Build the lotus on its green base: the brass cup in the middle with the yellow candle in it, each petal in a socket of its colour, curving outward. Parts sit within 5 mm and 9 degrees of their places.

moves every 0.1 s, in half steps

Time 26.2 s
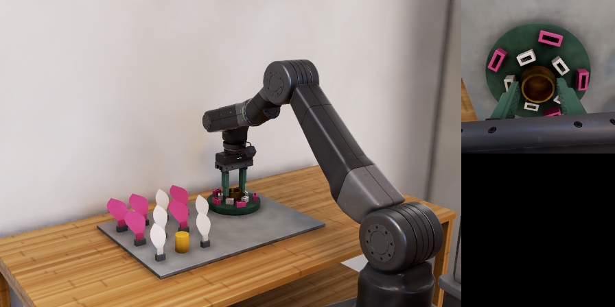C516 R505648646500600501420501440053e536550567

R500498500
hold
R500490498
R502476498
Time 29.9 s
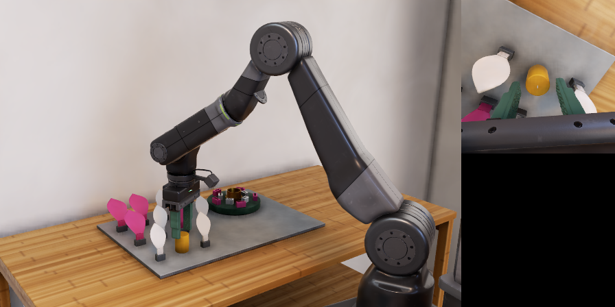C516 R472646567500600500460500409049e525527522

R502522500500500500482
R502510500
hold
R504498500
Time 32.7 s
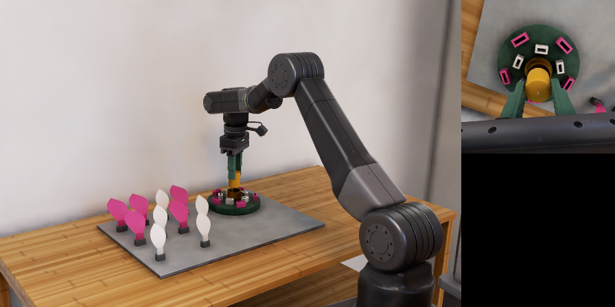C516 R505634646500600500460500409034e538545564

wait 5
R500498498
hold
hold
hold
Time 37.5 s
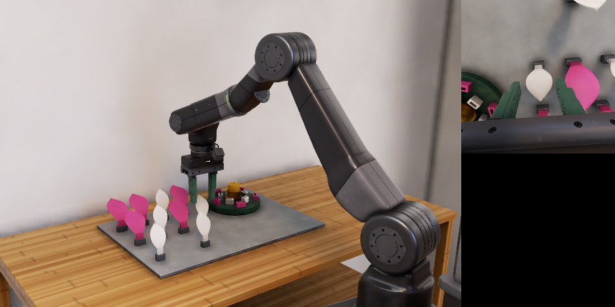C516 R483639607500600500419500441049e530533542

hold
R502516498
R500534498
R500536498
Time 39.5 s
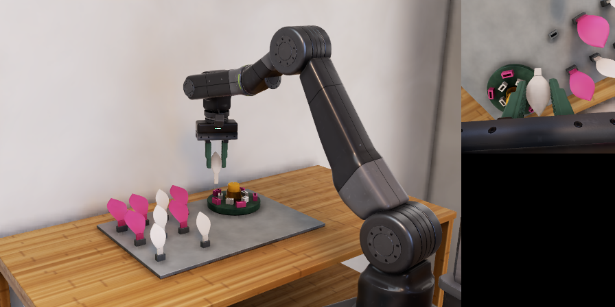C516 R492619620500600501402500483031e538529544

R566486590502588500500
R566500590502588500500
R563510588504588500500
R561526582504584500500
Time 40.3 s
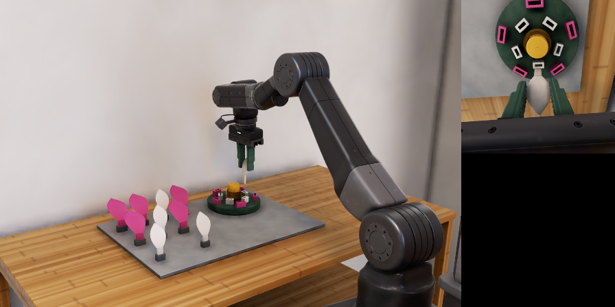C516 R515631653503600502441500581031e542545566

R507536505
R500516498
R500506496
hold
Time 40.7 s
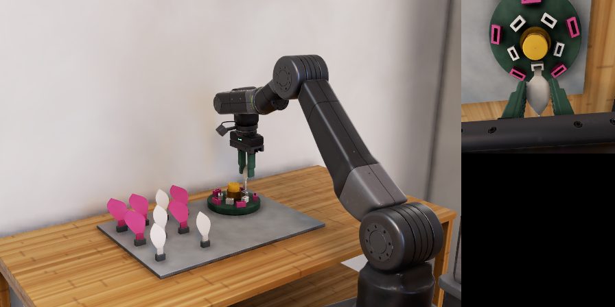C516 R515635653503600503442500581031e541547568

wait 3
R500498498
hold
R500498498
hold
R500498498
hold
R502500498
R502504500498500502500
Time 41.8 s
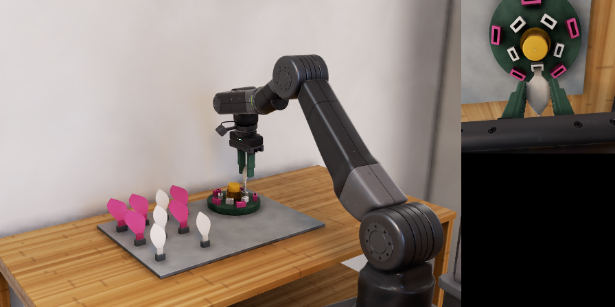C516 R515635653503600503441500581031e541547568

R502510500
R502512498
R502514496
R500516498
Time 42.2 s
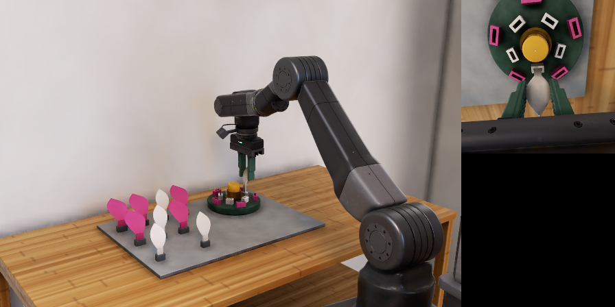C516 R515637653502600502441500581031e541548568

R500520498
R500522498
R500518498
R500512498
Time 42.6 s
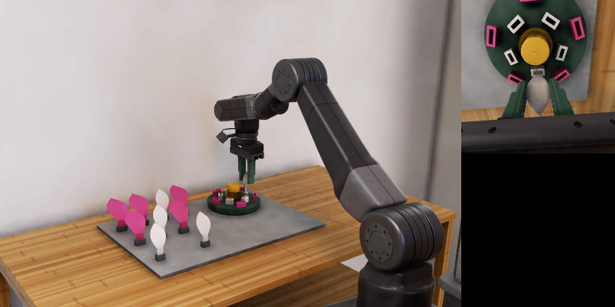C516 R515640653502600502441500581031e541549569

hold
hold
R500508498500500500516
hold
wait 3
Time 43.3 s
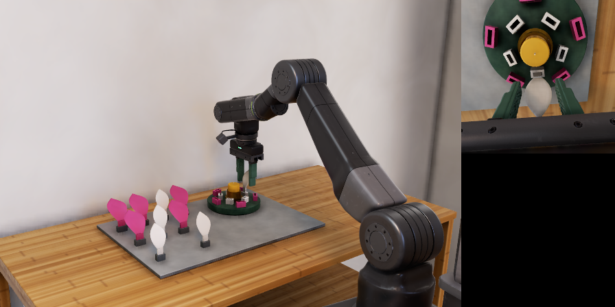C516 R515642653502600502441500581047e541549569

R502496498
R502488498
R502476498
R495458494500496500500
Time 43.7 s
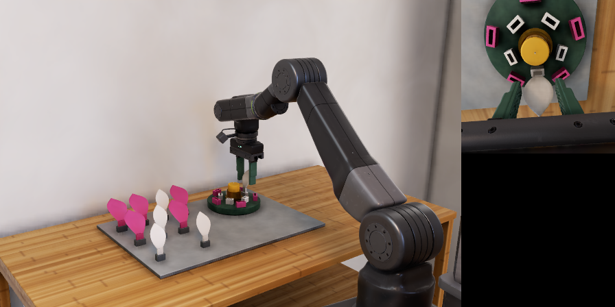C516 R515640653502600502441500581047e541548569

R485442490500488500500
R466440479500474500500
R440448464498456500500
R419460452498440500500
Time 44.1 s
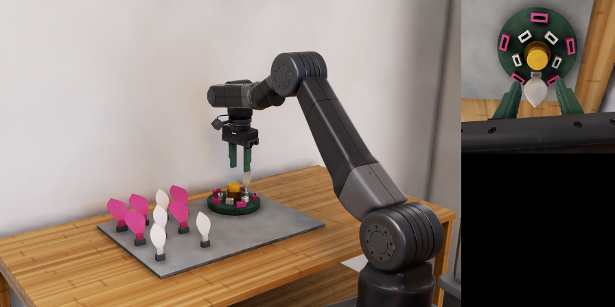C516 R507628648502600502427500568047e539544564

R404472444500430502500
R399484440500424502503
R397492438498422500500
R397498440498422500500
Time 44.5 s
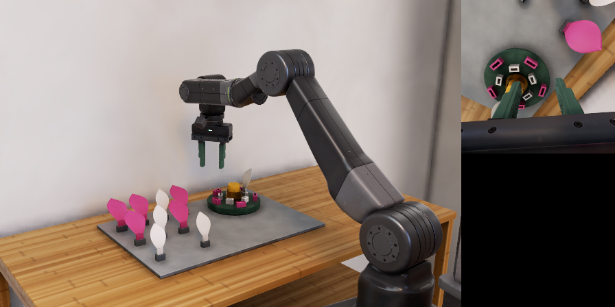C516 R486624636500600502402500519047e530543557

R397506440498424500500
R399512440498426500500
R403522442498428500500
R416534450498436500500
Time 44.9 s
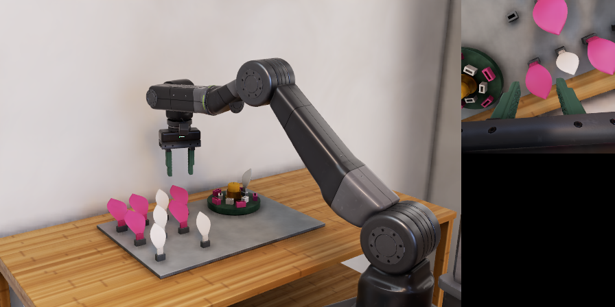C516 R463627623500600501407500464050e519549551

R438546462500452500500
R461548476500470500500
R485542488500486502500
R498526496500496502500
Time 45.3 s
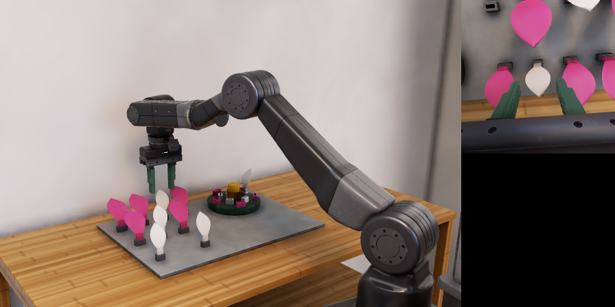C516 R453637618500600500419500441050e512554550

R504510500
hold
R502498500
hold
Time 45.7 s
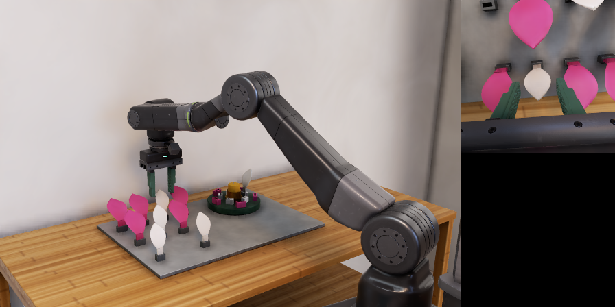C516 R453639618500600500419500441050e512555550

R502508500
R504526500
R504536500
R504530498
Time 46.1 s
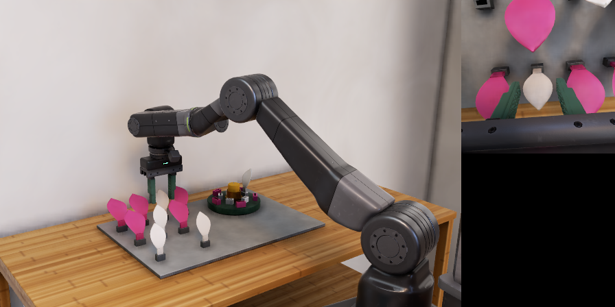C516 R454644618500600500419500441050e511556551

R502518498500500500478
hold
hold
hold
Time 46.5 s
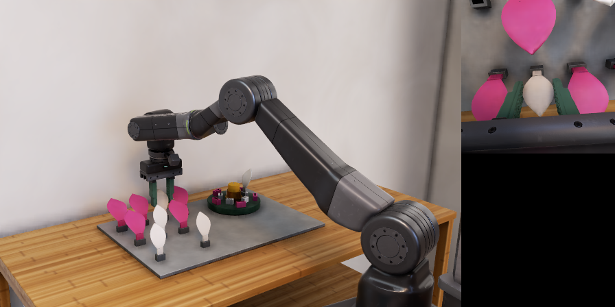C516 R453646618500600500419500441038e511557551

hold
hold
R502490500
R502478500
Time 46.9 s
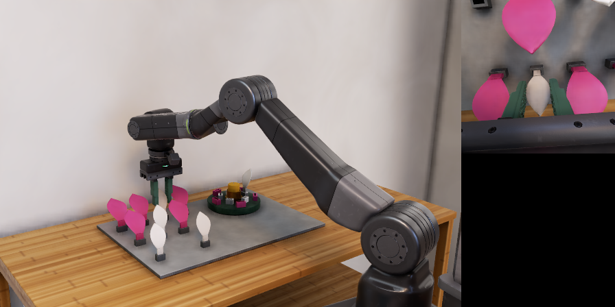C516 R453646618500600500419500441031e511557551

R506458503
R515440509500502502500
R535436525500506502500
R559444544500510500500
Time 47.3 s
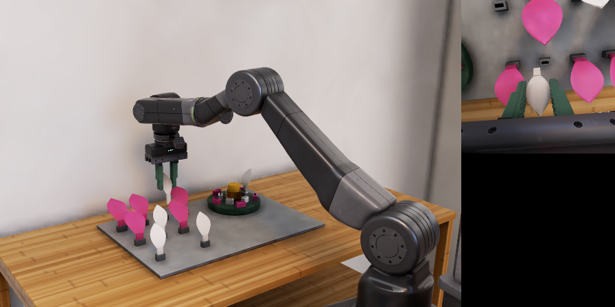C516 R458633622499600500417500444031e515553551

R579460560502514500500
R588474569502516502500
R592486573502518502500
R592494573502518502500
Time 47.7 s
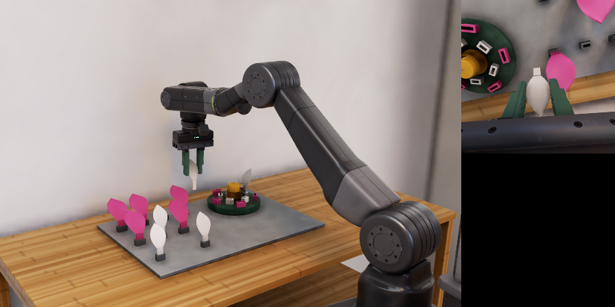C516 R474629635499600502412500453031e524550557

R592500571502518500500
R592502573502516500500
R586508570504516500500
R577514560504514502500
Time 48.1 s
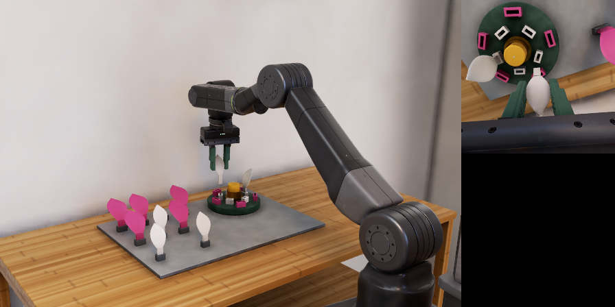C516 R496630652499600504406500466031e532552566

R557520542502510500500
R531522523500506500500
R511518507
R504508500
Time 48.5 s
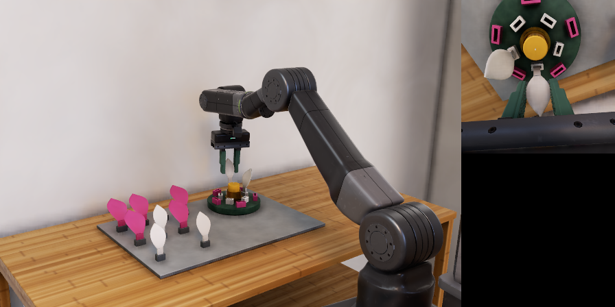C516 R502635657498600504405500469031e535555570

R502502498502500500500
R500498498
hold
R500500500500502500500
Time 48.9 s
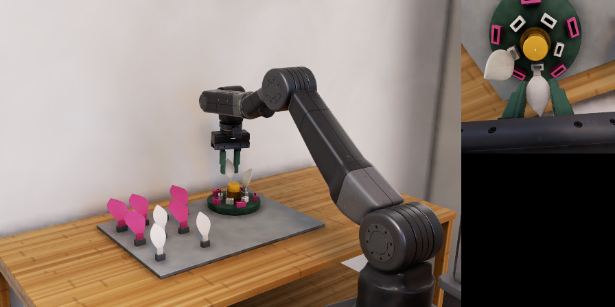C516 R501635657499600504405500470031e535554570

R500506500498502502500
R500510500498502502500
R502512500
R502514498
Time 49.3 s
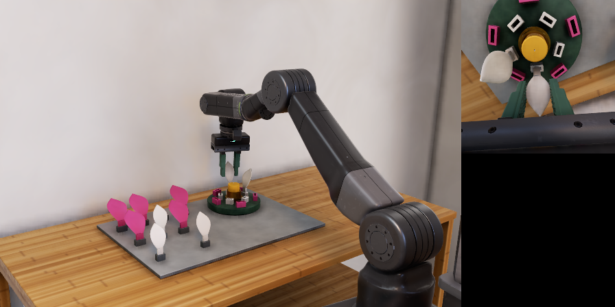C516 R501637657498600504404499471031e535556571

R502516498
R500518498
R500520498
R502518498
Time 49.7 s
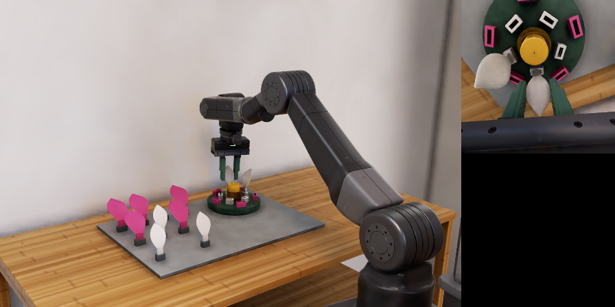C516 R501640657498600504404499471031e535557572

hold
hold
R502506498500500500516
hold
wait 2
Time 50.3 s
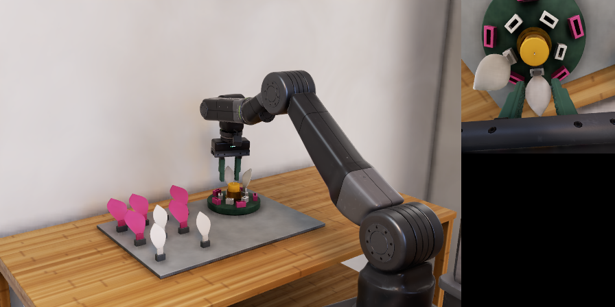C516 R501641657497600504404499471037e535557572

hold
hold
R500496498
R500484498
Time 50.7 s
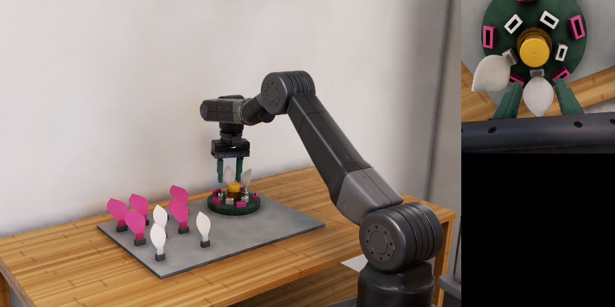C516 R501642657497600504404499471047e535557572

R500466496
R499440488
R497424474500498500500
R490424445498492500500
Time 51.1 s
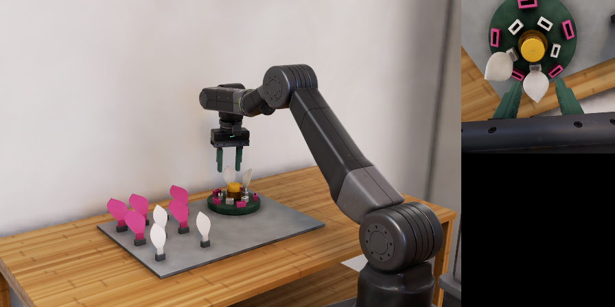C516 R501630655497600504404499470047e536551568

R483436415498490498500
R479456394498488498500
R478474384498486498503
R478488382498486500500
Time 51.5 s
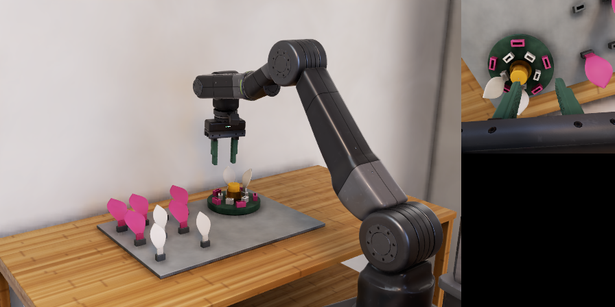C516 R496621634498600502408499462047e538535553

R478496382498486500500
R478500382498486498500
R477502380498486498500
R478506382498486498500
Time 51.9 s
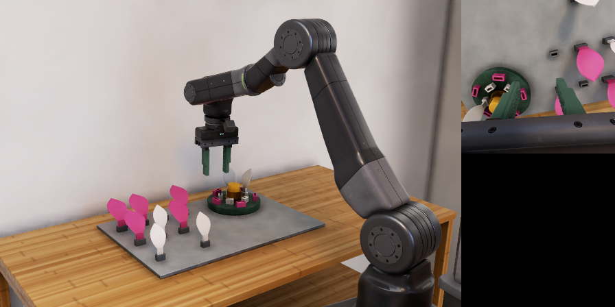C516 R491621608499600501412499452050e540524537

R478512384498486498500
R478526386498488498500
R481538391498488500500
R485554413498490500500
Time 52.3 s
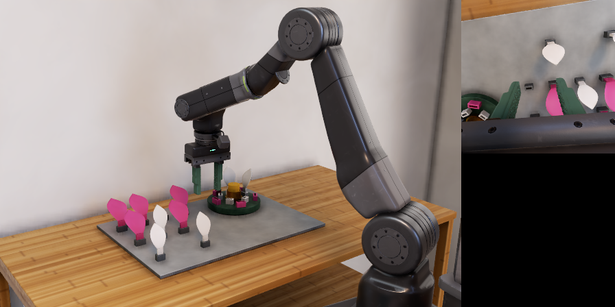C516 R486626584500600501417500444050e540519525

R490564439500492500500
R495556466
R501538488
R504518498
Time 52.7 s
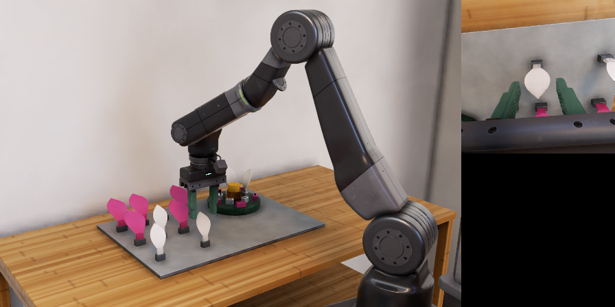C516 R485638575500600501419500441050e535521523

hold
R502498500
hold
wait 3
R504500500
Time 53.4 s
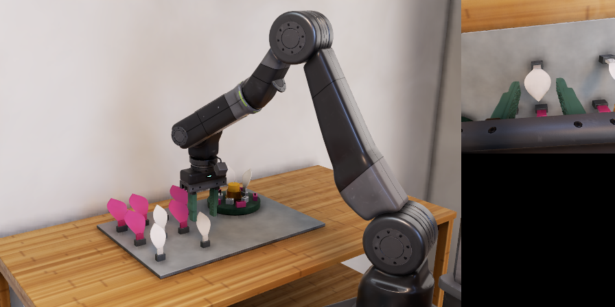C516 R485639575500600500419500441050e535521524

hold
hold
hold
R502516500
R502534500
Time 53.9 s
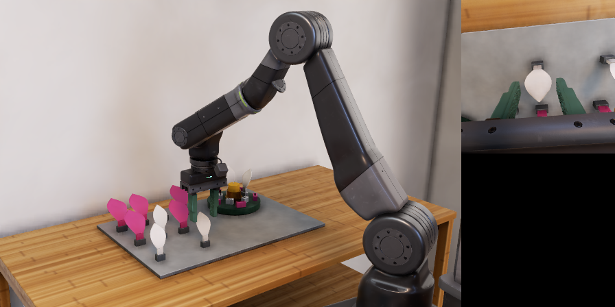C516 R485640575500600500419500441050e534522524

R502536500
R502524500500500500478
R502512500
hold
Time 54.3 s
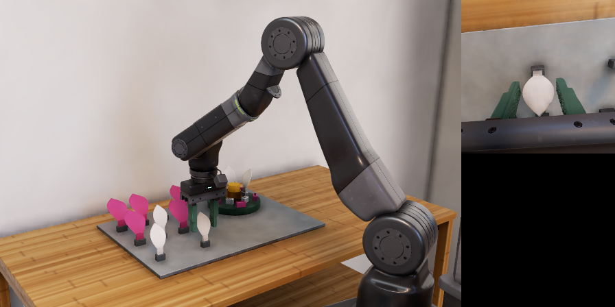C516 R485646576500600500419500441049e531524526

hold
hold
hold
R502496498
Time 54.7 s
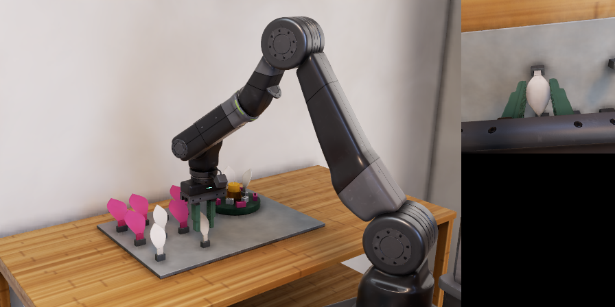C516 R485646576500600500419500441031e531524526

R502482498
R504464500500502500500
R507444507500510500500
R510432519500524500500
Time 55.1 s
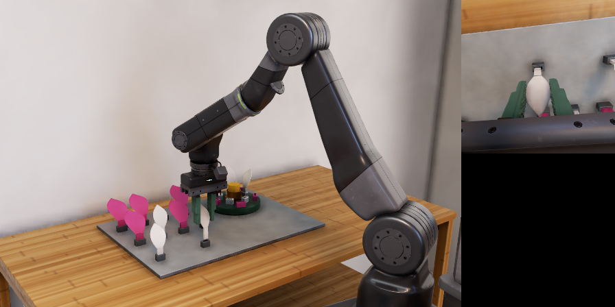C516 R485639576500600500417500444031e535522524

R520434538500548502500
R530444555500572500500
R535460567500586500500
R536472573502594500500
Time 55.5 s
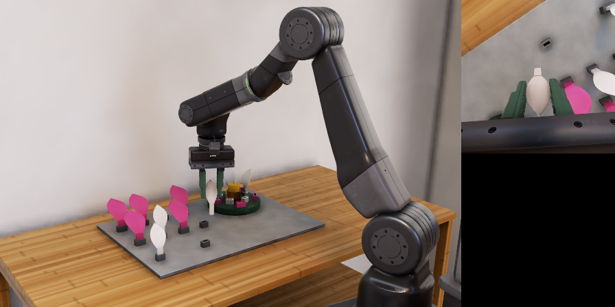C516 R490627587500600500401500489031e541519527

R536482575502596500500
R536488575502596500500
R538494574502598500500
R538496574502598498500
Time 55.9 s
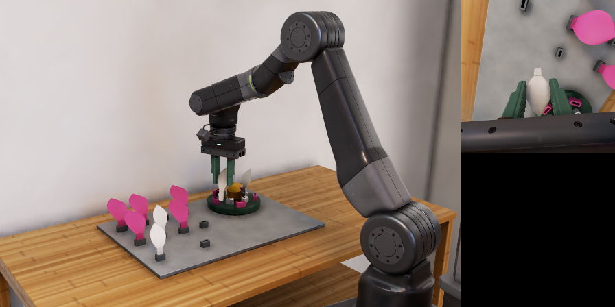C516 R498625604501600501418500558031e542522535

R538498573502596498500
R538500573502596500500
R538504573502598500500
R538506572500598498500
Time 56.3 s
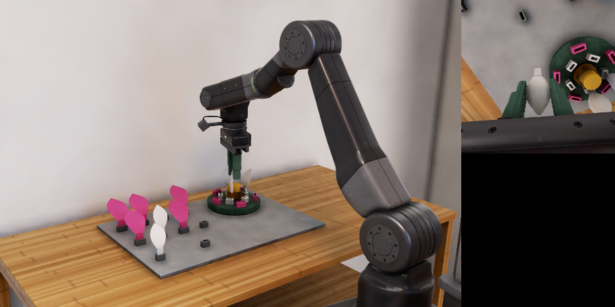C516 R505625618502600501469500595031e543527545

R536510573500596498500
R535516571500592498500
R530522559502580498500
R523528546502562500500
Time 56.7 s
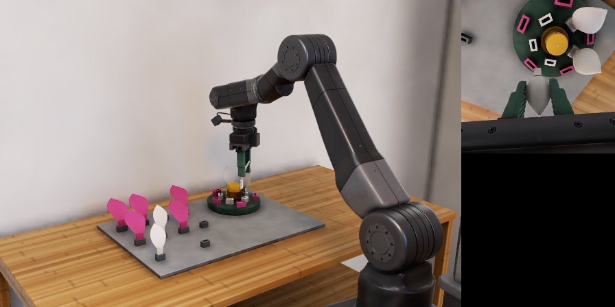C516 R513629635504600498543501590031e543535556

R515530527502538500500
R507528511500518500500
R502516502500506500500
R502506500
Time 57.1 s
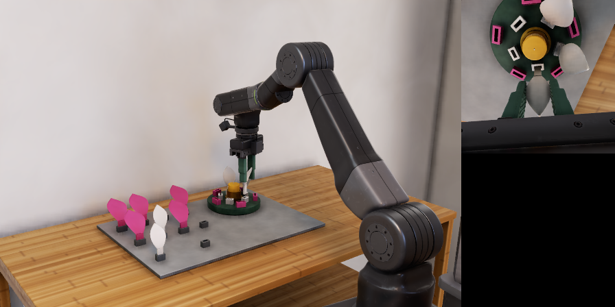C516 R515635639503600497559501580031e542539561

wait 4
R500498498
hold
R500498498
R500498498
hold
hold
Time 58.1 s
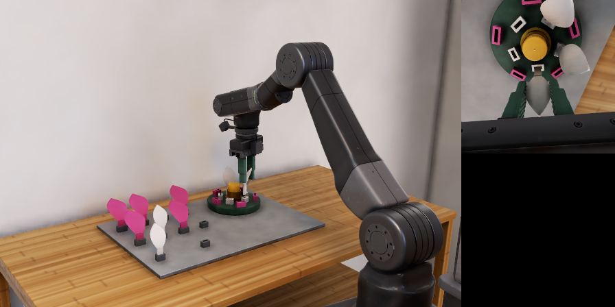C516 R515635639503600497559500581031e542539561

R502504498
R504508496502500502500
R502510498
R502510498
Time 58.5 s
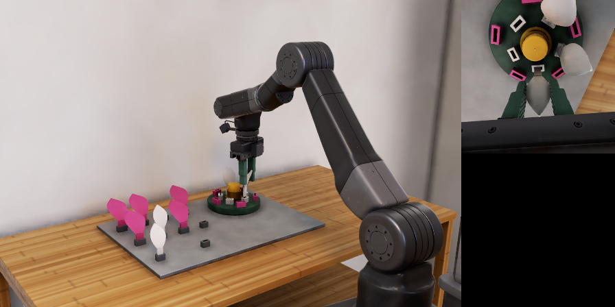C516 R515636638502600498559500581031e542539560

R500516498
R502518498
R502520498
R500520498
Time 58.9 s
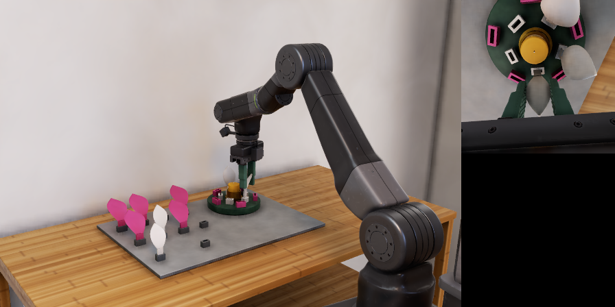C516 R515640639502600498559500581031e542540561

R500516498
hold
hold
R500506498498500500516
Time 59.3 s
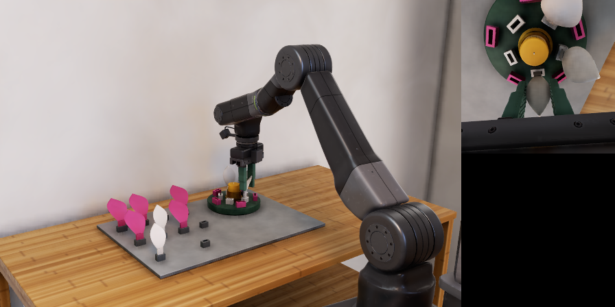C516 R515641639502600498559500581031e542541562

hold
hold
hold
hold
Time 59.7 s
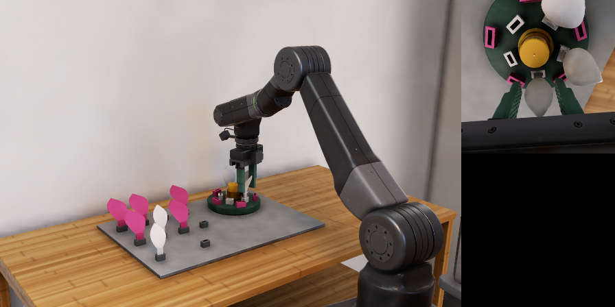C516 R515642639502600497559501581047e541541562

hold
R502488498
R502476498
R500456496502496500500
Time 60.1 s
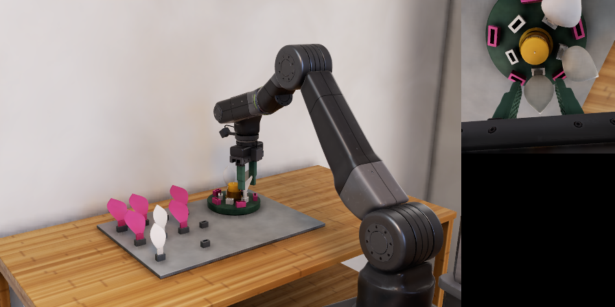C516 R515639638502600498559501581047e542540561

R493434491502488500500
R480422480500472500500
R464426467500450500500
R449438455500430502500
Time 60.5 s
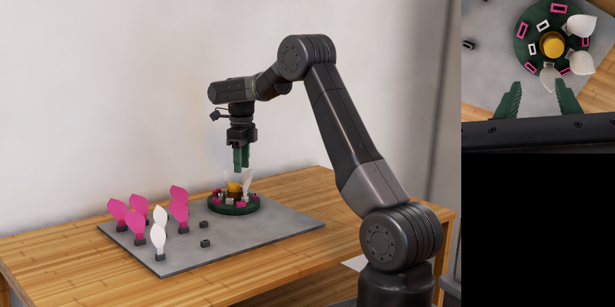C516 R510625635503600499541500591047e542534555

R440452446500416502500
R438468442500410500500
R436478442500410500500
R436486442500410502503
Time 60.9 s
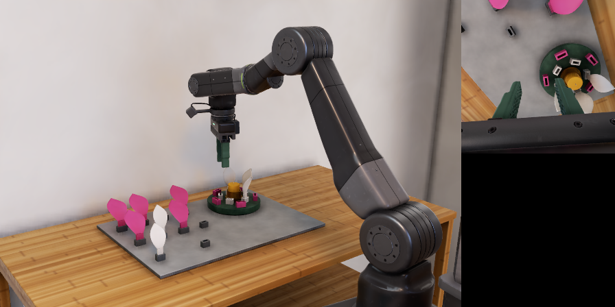C516 R495617621502600501469500595047e539530546

R435490440498410502500
R435496440498408500500
R436498442500408500500
R436502442500410502500
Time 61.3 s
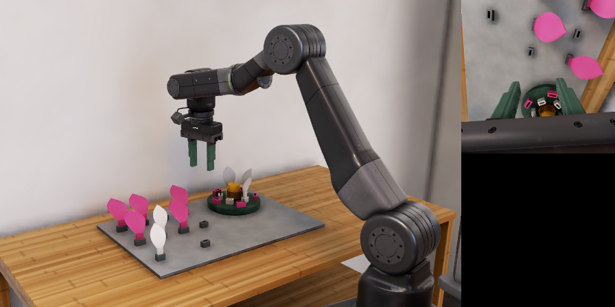C516 R480616609501600502416500554050e534528539

R435506440498410502500
R435512440498410500500
R436518442498410500500
R438530444498410500500
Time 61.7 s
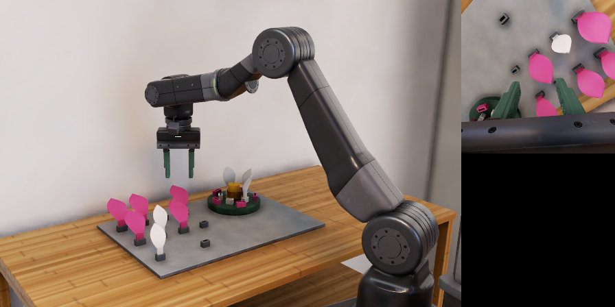C516 R466620596500600501401500489050e528530534

R442542446498414500500
R451556453500428500500
R464568466500448502500
R480566480500468502500
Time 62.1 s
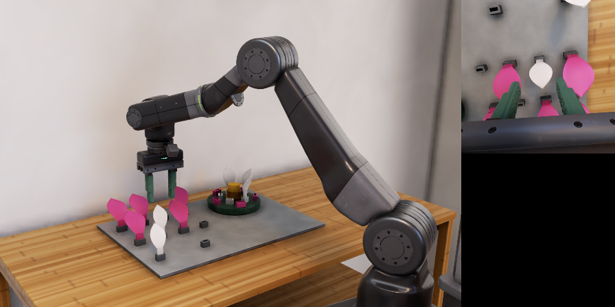C516 R456633588500600500417500444050e520534531

R495550490500486500500
R502528496
hold
R502500500
